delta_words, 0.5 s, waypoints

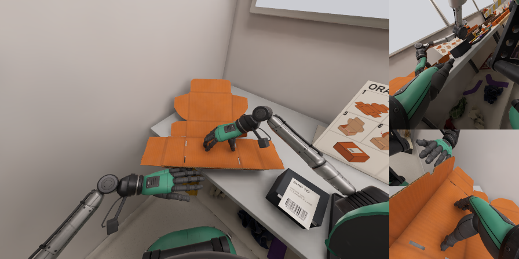R 120 465 315, -2 100 2, -100 -2 2, 96, tips 15 -11 123, 21 104 125, 4 106 124, -12 107 121, -28 105 102. L -41 494 141, 53 85 3, -84 53 -15, 28, tips 56 -104 74, 26 -140 101, 4 -154 102, -18 -145 97, -38 -120 89. Base. Head -9 40. Camera 1279, 2 74 67, 100 -2 0

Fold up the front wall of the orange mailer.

R right 2 down 15 near 1 tipnear 1 tipright 2t501500500i500500500m500499502r500500500 L left 12 up 15 away 76 tipaway 15 ccw 3 tipleft 13 close 1t499500500i500498497m500501501r500500500l496494493 B500500500
